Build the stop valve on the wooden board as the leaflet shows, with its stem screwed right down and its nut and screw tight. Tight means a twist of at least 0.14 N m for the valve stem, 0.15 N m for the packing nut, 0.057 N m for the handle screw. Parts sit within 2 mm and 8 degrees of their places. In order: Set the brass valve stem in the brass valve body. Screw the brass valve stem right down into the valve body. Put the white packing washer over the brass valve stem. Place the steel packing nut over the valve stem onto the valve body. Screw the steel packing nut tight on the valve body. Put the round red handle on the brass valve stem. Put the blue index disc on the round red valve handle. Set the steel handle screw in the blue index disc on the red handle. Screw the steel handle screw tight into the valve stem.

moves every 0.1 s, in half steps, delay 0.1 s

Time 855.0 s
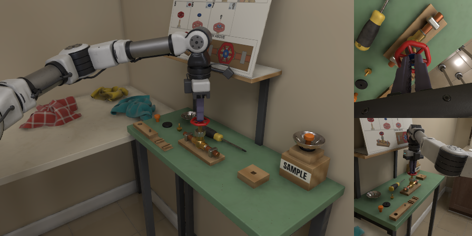C525 R516590444500600500498500400007e427546458

hold
hold
R500500500500498500515
R500500500500498500508
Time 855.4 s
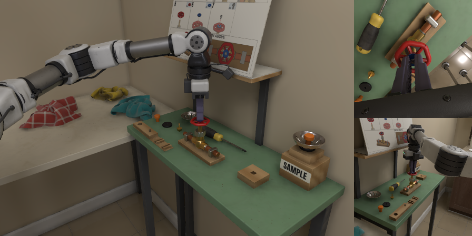C525 R516590444500600499495499400007e427546458

hold
hold
R500500500
hold
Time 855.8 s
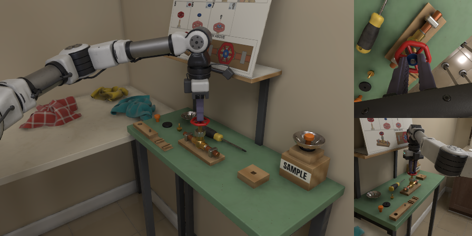C525 R516590444500600500496500400015e427546458

R500500500500496500500
R500500500500476500500
R500500500500452500500
R500500500500422500500
R500500500500400500500
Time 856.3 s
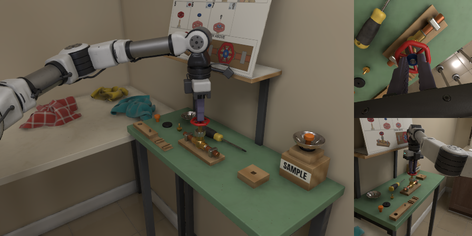C525 R516590444500600500512500401015e427545458

R500500500499388502500
R500500500499386502500
R500500500499384502500e500498500
R500500500500386500500
